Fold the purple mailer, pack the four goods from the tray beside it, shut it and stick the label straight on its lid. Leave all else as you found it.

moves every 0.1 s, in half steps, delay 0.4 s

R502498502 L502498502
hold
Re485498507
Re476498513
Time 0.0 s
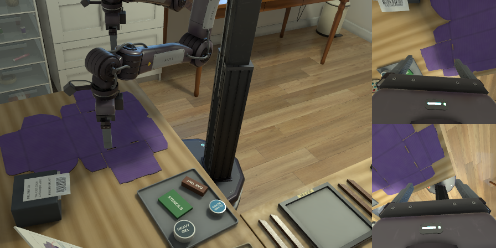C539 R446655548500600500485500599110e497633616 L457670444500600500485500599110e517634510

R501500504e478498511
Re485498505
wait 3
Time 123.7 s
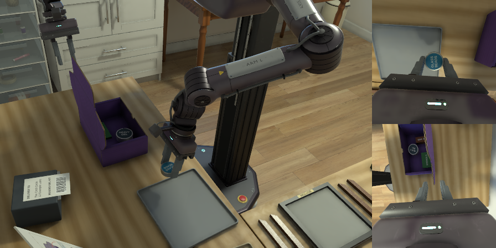C539 R416652505521593469413504451031e437576591 L498688430481597488450501587047e581592437

L452492595
L459496600
L459496600e425520525
L457496600e414500521
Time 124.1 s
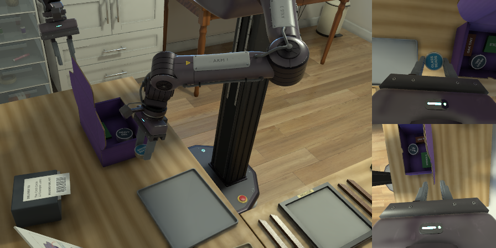C539 R415652505521593469413504451031e437576591 L479685444481597488451501587047e565602439

L457496600e408484520
L459496600e408484528
L460500598e410486538
L463516591e424500548
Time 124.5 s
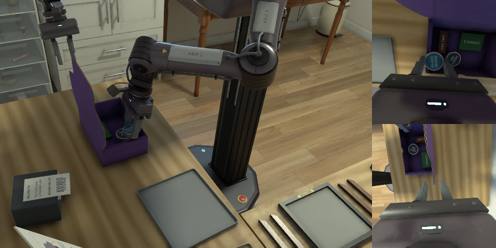C539 R416651505521593469413504451031e437576591 L469684465481597488450501587047e550608444

L466536576e443516552
L478556543
L490566512
L497560496
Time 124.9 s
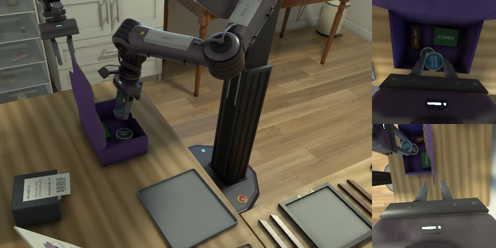C539 R415652505521593469413504451031e437576591 L459684487481597488450501587047e529605450

L501546494
L502534498
L500524500500500502507
hold
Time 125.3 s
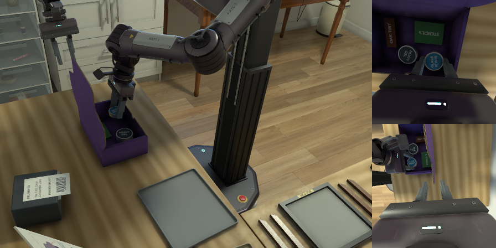C539 R415652506521593469413504451031e437576591 L453695497481597488450501587047e522610459

L502502500
L502498500
hold
hold
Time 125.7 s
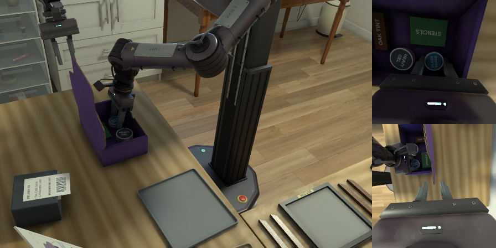C539 R415652505521593469413504451031e437576591 L452704496481597488450501587047e523612460

L507476503
L511452506
L516430507
L520418506500500500497
